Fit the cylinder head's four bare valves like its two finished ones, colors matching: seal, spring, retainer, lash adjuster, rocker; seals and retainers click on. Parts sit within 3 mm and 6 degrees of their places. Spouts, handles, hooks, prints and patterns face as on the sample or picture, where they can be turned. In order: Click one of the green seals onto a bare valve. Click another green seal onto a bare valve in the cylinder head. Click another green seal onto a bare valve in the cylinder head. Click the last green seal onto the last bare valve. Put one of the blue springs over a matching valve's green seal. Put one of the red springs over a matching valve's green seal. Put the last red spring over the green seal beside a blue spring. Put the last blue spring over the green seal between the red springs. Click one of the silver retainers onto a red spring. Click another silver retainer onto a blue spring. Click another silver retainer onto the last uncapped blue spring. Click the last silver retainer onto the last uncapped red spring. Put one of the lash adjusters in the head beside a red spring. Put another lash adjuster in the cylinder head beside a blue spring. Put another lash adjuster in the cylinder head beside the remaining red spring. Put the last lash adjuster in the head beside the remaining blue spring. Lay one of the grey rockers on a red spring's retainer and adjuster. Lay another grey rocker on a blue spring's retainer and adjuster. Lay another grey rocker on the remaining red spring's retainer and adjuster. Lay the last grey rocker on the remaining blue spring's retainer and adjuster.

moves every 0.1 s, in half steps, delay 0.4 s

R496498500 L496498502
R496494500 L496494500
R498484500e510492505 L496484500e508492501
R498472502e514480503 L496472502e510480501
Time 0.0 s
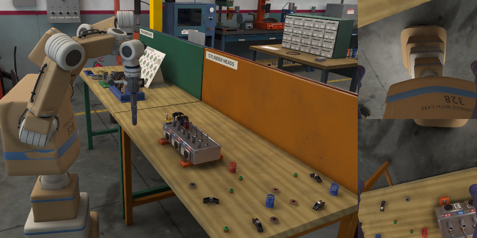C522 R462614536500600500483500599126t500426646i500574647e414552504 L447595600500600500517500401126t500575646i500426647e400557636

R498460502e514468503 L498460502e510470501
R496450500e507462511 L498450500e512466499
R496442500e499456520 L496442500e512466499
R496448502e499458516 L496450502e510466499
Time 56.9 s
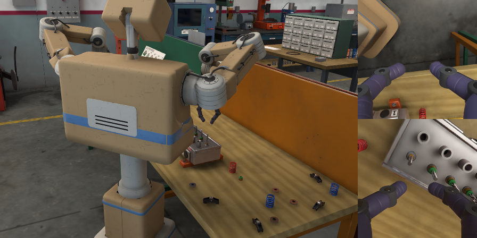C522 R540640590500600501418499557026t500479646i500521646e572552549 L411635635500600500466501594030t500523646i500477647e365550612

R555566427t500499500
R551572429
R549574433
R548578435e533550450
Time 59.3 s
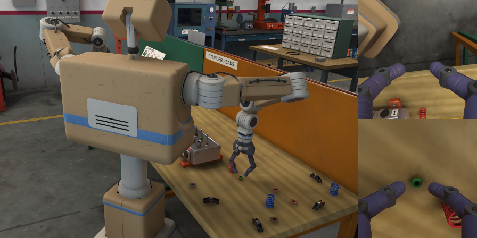C522 R571682551500600500418500557027t500478646i500521646e599580517 L411634635500600500466500594030t500523646i500477647e365550612

R500512498i500496499
Rt500499500i500501500
Rt500503499i500495499
Rt500504501i500497501
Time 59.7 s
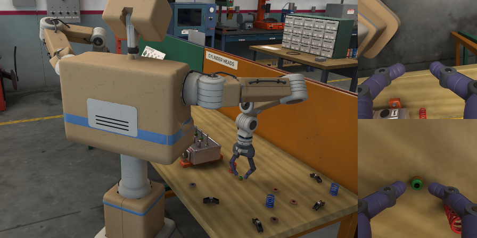C522 R571686551500600500418500557024t500479646i500520646e599583519 L411634635500600500465500594030t500523646i500477647e365550612

hold
Rt500503501i500497501
Rt500505500i500496500
Rt500506500i500495500
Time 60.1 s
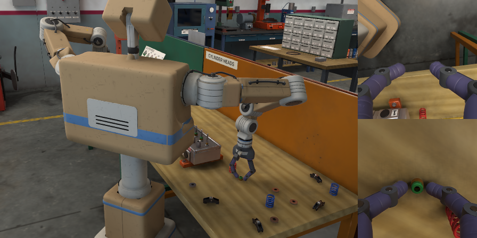C522 R571688551500600500418500557017t500482645i500516646e599584519 L411634635500600500466500594030t500523646i500477647e365550612

Rt500503499i500497499
Rt500505497i500492496
Rt500506496i500489495
hold
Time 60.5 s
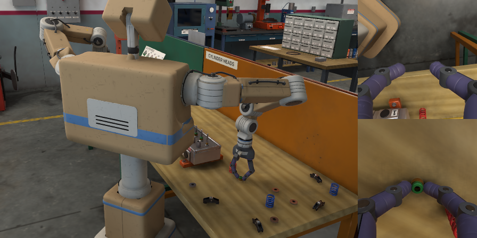C522 R571687551500600500418500557012t500486647i500515647e599584519 L411634635500600500465500594030t500523646i500477647e365550612

Rt500507497i500490496
Rt500507498
hold
hold
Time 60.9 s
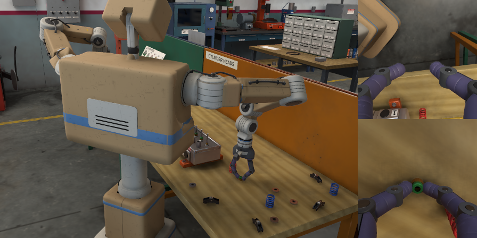C522 R571687551500600500418500557011t500486646i500513646e599584519 L411634635500600500465500594030t500523646i500477647e365550612

R496474502
R492446505
R479424521
R466414534
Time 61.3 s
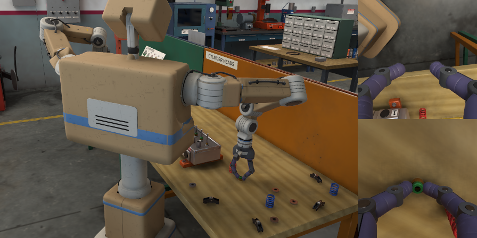C522 R571687551500600500418500557010t500487646i500513646e599584519 L411634635500600500466500594030t500523646i500477647e365550612

R457414543
R453418549
R448420555
R446426557498500502500e456440561
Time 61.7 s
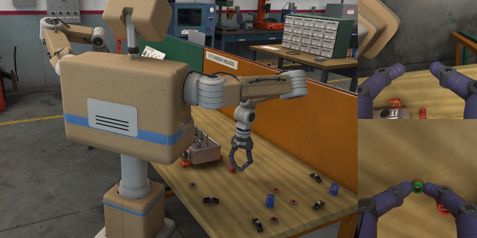C522 R567673556500600501418500557010t500487646i500513646e598576521 L411634635500600500465500594030t500523646i500477647e365550612

R444434558e446438563
R440442564e442452562
R435458568e437476566
R435474568500498500500e435488566
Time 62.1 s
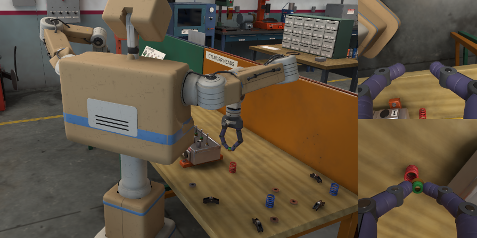C522 R557656568500600500418500557010t500487646i500513646e591564533 L411635635500600500466500594030t500523646i500477647e365550612

R444498558e442502558
R459518543e457514543
R478516523
R494504504
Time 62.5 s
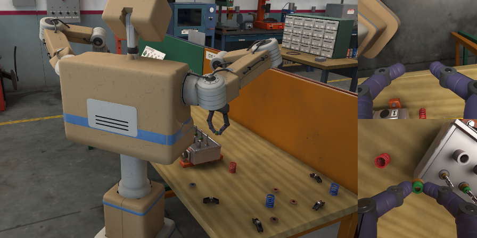C522 R543647583500600499418501557010t500487646i500513646e577557547 L411634635500600500466500594030t500523646i500477647e365550612

hold
hold
hold
hold
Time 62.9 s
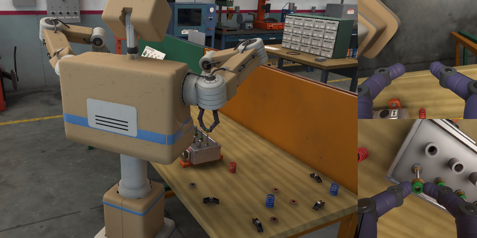C522 R537650589500600499418501557010t500487646i500513646e571559553 L411635636500600500466500594030t500523646i500477647e365550612

R502498496
hold
hold
R502498496
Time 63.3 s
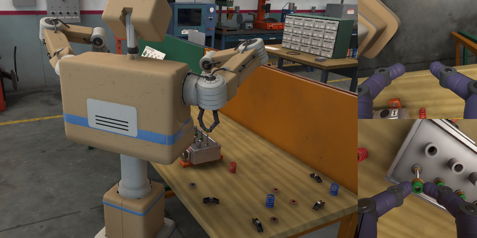C522 R537650589500600500418500557010t500487646i500513646e571559553 L411635635500600500465500594030t500523646i500477647e365551612

hold
hold
R502508498
R502516498502500500500
R502520498
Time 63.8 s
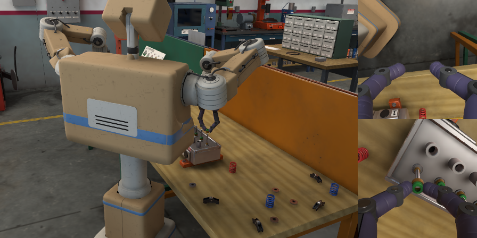C522 R537650589500600500418500557010t500487646i500513646e571559553 L411635635500600500466500594030t500523646i500477647e365551612

R502524496
R500536496
R500544496
R500544496
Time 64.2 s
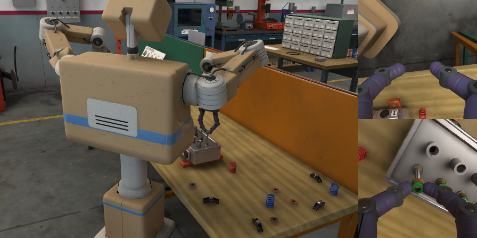C522 R538653589500600500418500557010t500487646i500513646e572561553 L411635635500600500465500594030t500523646i500477647e365551612

R502536496
R500520498500500502500
hold
R500498496
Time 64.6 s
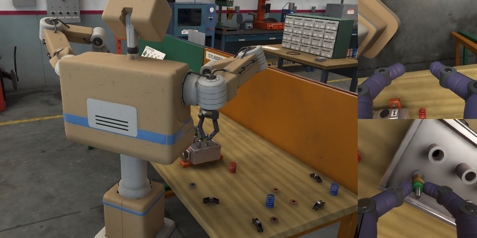C522 R538662589500600500418500557010t500487646i500513646e571567555 L411635635500600500466500594030t500523646i500477647e365551612

hold
Rt500510496i500486495
R502504496t500519490i500473486
R502510496t500529483i500460474
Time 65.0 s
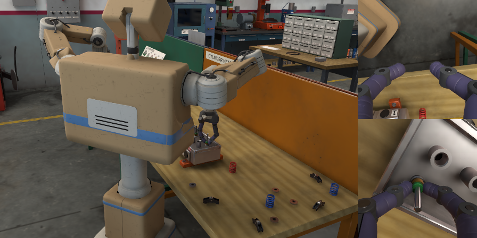C522 R537665589499600500418500557010t500487646i500513646e572569556 L411635635500600500466500594030t500523646i500477647e365550612

R500516496t500530482i500458472
R500520496i500458472
R500524496
R500530496
Ri500459473
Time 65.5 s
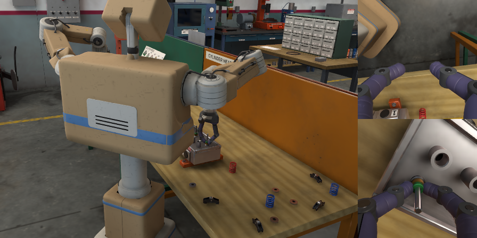C522 R538665589499600500418499557008t500488645i500513645e572570556 L411634635500600500465500594030t500523646i500477647e365550612

R500526496
R500506496
R500488496
R500490496
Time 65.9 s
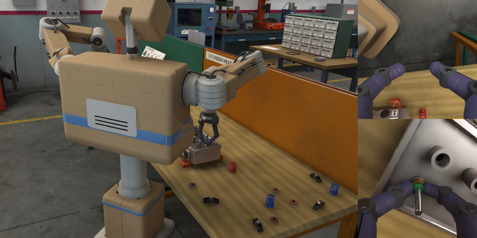C522 R537666589500600501418499557009t500487645i500512644e572571556 L411635635500600500465500594030t500523646i500477647e365550612

R500494496
hold
hold
Rt500522488i500467481
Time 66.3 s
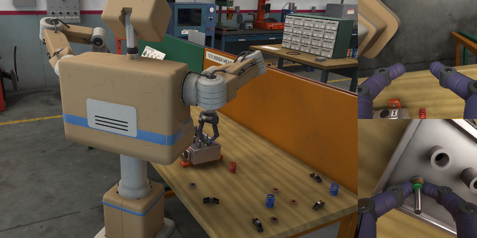C522 R538665589499600500418500557008t500488645i500512645e572570556 L411635636500600499465501594030t500523646i500477647e365551612

Rt500508497i500488495
Rt500499500i500501500
Rt500497500i500503500
Rt500497500i500503500
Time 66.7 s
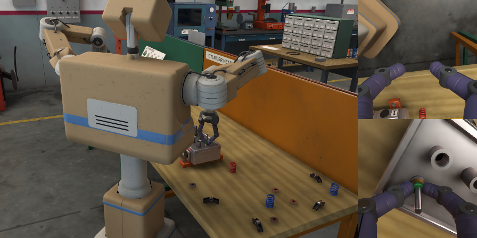C522 R537665589499600500418499557009t500487645i500513646e572570556 L411634635500600500466500594030t500523646i500477647e365551612

Rt500498499
hold
Rt500498500i500502500
R502494496t500497501
R502470496i500503501e496478498
R506440494t500492501i500507501e503458488
R519416487502502498500t500490501i500510501e514442473
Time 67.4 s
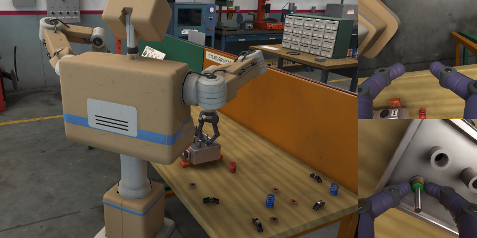C522 R537665589499600500418499557016t500484645i500516646e572569556 L411635635500600500465500594030t500523646i500477647e365550612

R536406478t500491500
R560416468502504498500e534438442
R579438457502506498500e541448431
R592458450502506498500e549468421
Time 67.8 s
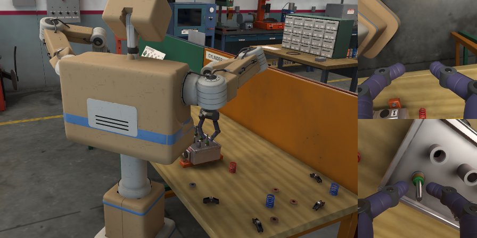C522 R538656589499600500418499557026t500478646i500521647e573561552 L411635636500600500466500594030t500523646i500477647e365551612

R596476448502508498500e551494423
R598490446502508496500e549506423
R600502447502508496500e545512423
R600510447504506496500
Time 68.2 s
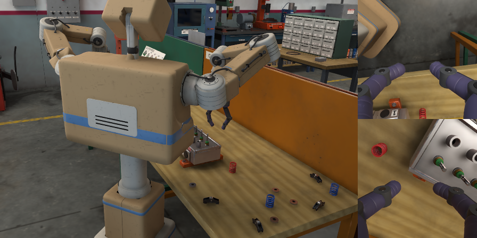C522 R552641582501600503420499560040t500471646i500527647e583550537 L411634635500600500466500594030t500523646i500477647e365550612

R598514446504506494500
R598520446502508494500
R596524448502508494500
R594526450504506494500
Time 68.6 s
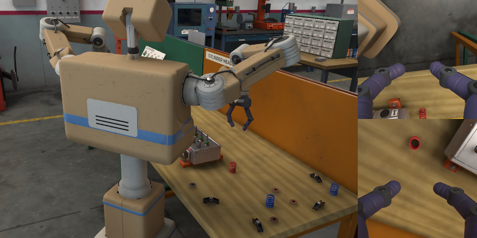C522 R573640571503600505423499564040t500471646i500528647e594553518 L411634635500600500465500594030t500523646i500477647e365550612

R594528450504506494500
R596530450502508494500
R593532452502508494500
R591534452504508494500
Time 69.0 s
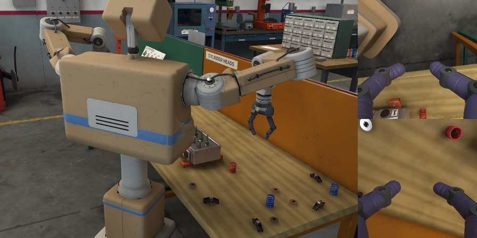C522 R594645560506600508426499568040t500471646i500528647e599561502 L412634635500600500465500594030t500523646i500477647e365550612

R589536452504508494500
R591538452502506494500
R589540454502506494500e503532490
R589540456504506494500e502532496
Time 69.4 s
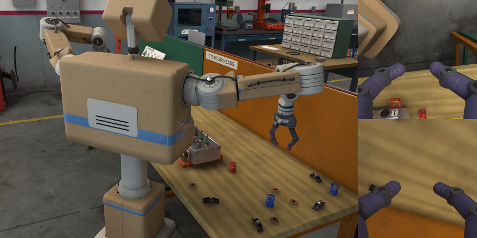C522 R615652550509599510430499571040t500471646i500528647e601569491 L412634635500600500465500594030t500523646i500477647e365550612

R591544452504506494500e501528508
R587544456
R585544458500502496500
R574542465
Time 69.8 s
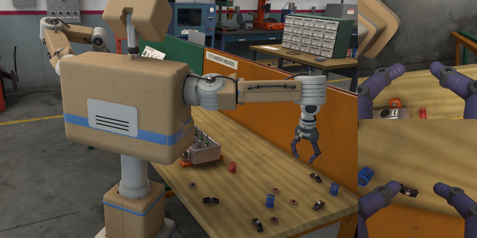C522 R635661539511599511433499575040t500471646i500528647e601576487 L412634635500600500465500594030t500523646i500477647e365551612

R558538474
R533522486
hold
hold
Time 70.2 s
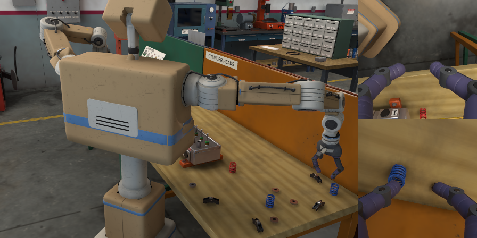C522 R654671529513598512435499576040t500471646i500528647e602581495 L412634635500600500465500594030t500523646i500477647e365551612

R496496502
R498500502
R495510510
R495520518500500498500i500499500
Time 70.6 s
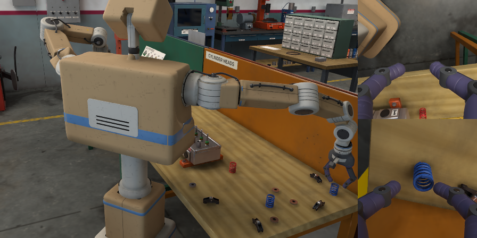C522 R660676526514598512435500576040t500471646i500528647e602584499 L412634635500600500466500594030t500523646i500477647e365551612

R495526514t500503499i500494498
R496522504t500503500i500498500
R496510498i500495499
Ri500501501
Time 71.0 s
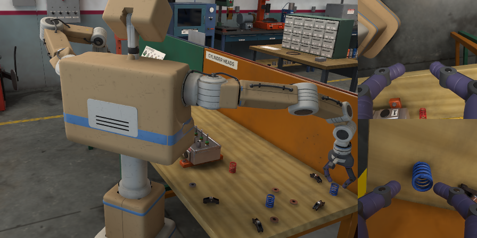C522 R660678528514598512435500576040t500471646i500528647e601586502 L412634635500600500465500594030t500523646i500477647e365551612

R496496500
Rt500504500i500496500
Ri500495500
Rt500504500
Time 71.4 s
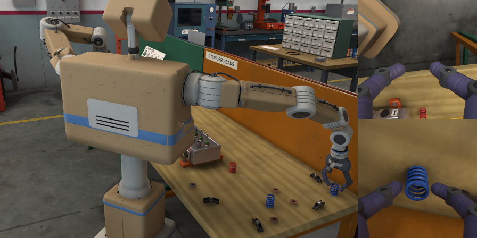C522 R660682529515598512435500576033t500474646i500524646e601588503 L412634635500600500466500594030t500523646i500477647e365551612

Rt500504500i500495500
Rt500502500i500496499
Rt500505498i500492497
Rt500508497i500487495
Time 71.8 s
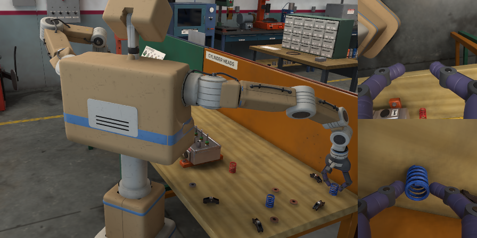C522 R660682529515598512435500576027t500478646i500521647e601588503 L412634635500600500465500594030t500523646i500477647e365551612

hold
Rt500509497i500487496
hold
hold
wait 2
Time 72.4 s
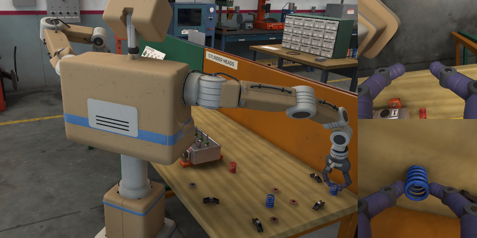C522 R660682529515598512435500576025t500478646i500519646e601588503 L412634635500600500465500594030t500523646i500477647e365551612

R494494500
hold
R494494500
hold
hold
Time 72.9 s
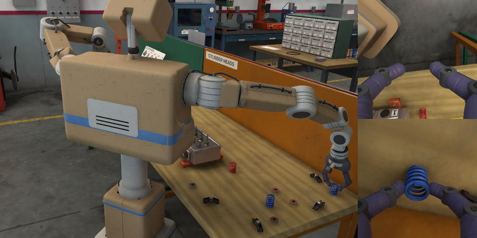C522 R660682529515598512435500576025t500478646i500520646e601588503 L412634635500600500466500594030t500523646i500477647e365551612

R483476509
R464458522
R437452538
R416454553
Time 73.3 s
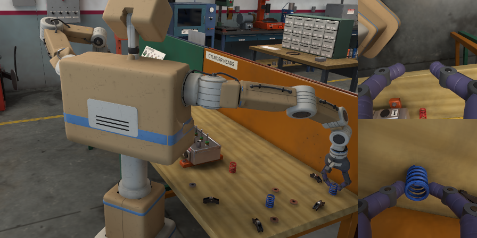C522 R659682529515598512435500576025t500478646i500520646e601588502 L412634635500600500465500594030t500523646i500477647e365551612

R408456560500496500500
R408460560500494500500
R406462562500488502500
R406466562500484502500
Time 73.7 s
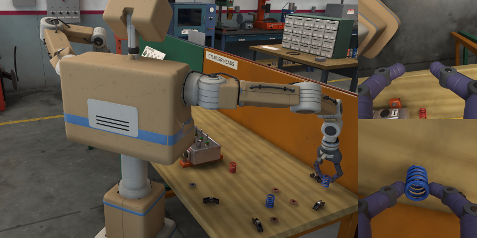C522 R648673537515598512435500576025t500478646i500520646e602581494 L412634635500600500465500594030t500523646i500477647e365551612

R406468562500484502500
R406468560500482502500
R404468560500482502500
R406468562500482502500e496478558
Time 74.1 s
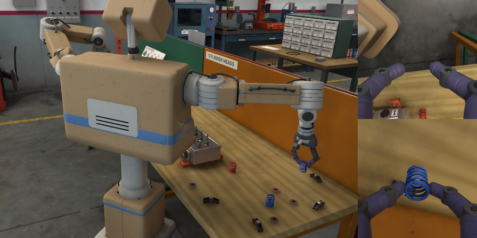C522 R628666551515598514429501571025t500478646i500520646e602578493 L412634635500600500465500594030t500523646i500477647e365550612

R406468562500482502500e491474570
R406468562500482502500
R406470560500484502500e483474575
R404472560500484502500e474468582
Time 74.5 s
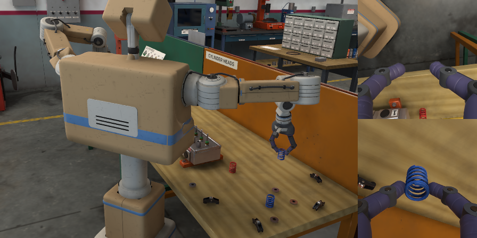C522 R608659564513598515421501561025t500478646i500520646e601575503 L412634635500600500465500594030t500523646i500477647e365551612

R406472562500482502500e468470584
R406472562500482502500e460468584
R408474560500482500500e453464581
R408474558500482500500e447470579
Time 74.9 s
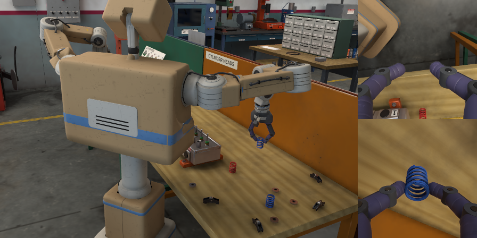C522 R588654578511598517414501551025t500478646i500520646e598569519 L412634635500600500466500594030t500523646i500477647e365550612

R406474560500482502500e443480576
R408474562502482502500e439486572
R408478562502482500500e431488570
R406478560500482500500
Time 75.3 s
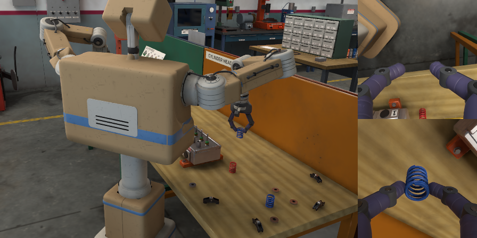C522 R568648592508598517408501539025t500478646i500520646e588562536 L411635635500600500466500594030t500523646i500477647e365551612

R408480560500484500500
R408482562502484502500
R408488560502482502500
R410494558502482500500
